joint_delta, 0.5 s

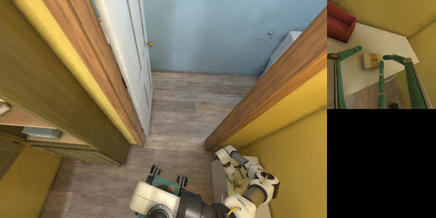R joints 57 46 -108 68 -123 95 63, 290 -532 569, -46 -71 -53, -88 45 17, 51, tips 0 -74 199, 10 5 200, -9 5 199. Torso joints 310. Base. Camera 96 13 1817, 45 16 -88, 33 -94 -1

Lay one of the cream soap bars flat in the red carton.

R480488582357603487543500t500501500i500500500m499501500 B500500500
